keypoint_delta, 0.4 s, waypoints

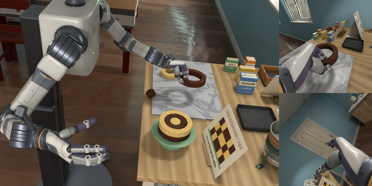R -68 598 599, 93 -17 33, 34 -2 -94, 96, tips 15 -12 123, 21 106 124, 4 106 125, -13 107 122, -28 104 102. L 302 868 1299, 49 83 -27, -68 18 -71, 9, tips 16 -30 124, 16 -62 125, 7 -45 63, -10 -42 57, -22 -41 51. Base. Camera 1874, 5 60 80, 100 -8 0

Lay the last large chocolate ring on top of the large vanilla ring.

R500500500 L448481373490499487483501468t499487497i502514495m500500500r500500500l501501500 B500500500
